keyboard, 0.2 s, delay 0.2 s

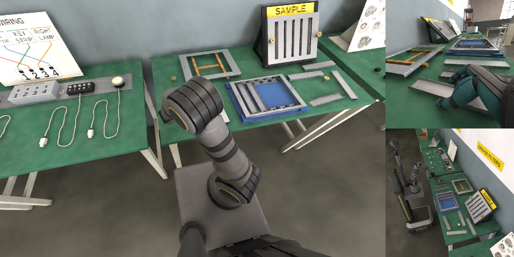R -16 588 505, -12 66 75, 99 0 16, 30, tips 13 10 105, 13 68 105, 5 37 62. Base. Camera 601, 0 86 50, 100 0 0

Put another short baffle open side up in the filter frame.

> x8 thumb 0 2 0 index 0 -2 0
